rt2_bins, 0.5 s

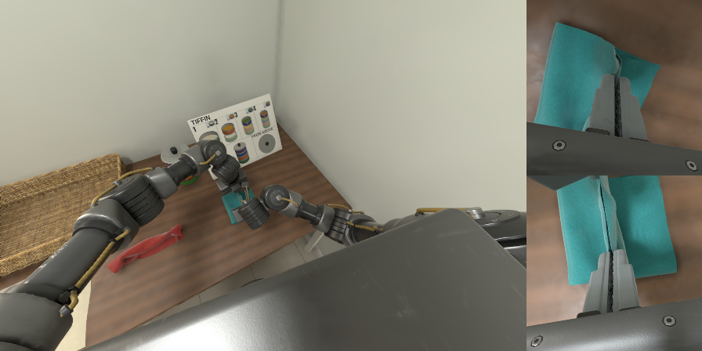R 455 -59 83, 54 6 -84, 15 -99 3, 2. L 554 -46 81, 19 -9 -98, 23 -96 13, 3. Base. Camera 120 -24 756, 56 -19 -81, -32 -95 0

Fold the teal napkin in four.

0 126 128 124 116 104 129 246 130 117 125 146 142 127 246 128 128 128
